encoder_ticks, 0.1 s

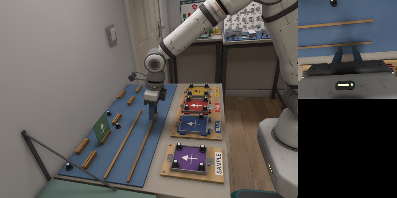R joints -3 19 106 -2 45 8, 587 26 64, 17 -1 -99, -5 -100 0, 32. Torso joints 415. Base. Camera 403 676 506, 25 -84 -48, -97 -21 -13
2009,2268,3259,2027,2555,2133,32,415,0,0,2048

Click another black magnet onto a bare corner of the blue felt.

2001,2333,3161,2022,2565,2144,32,415,0,0,2048
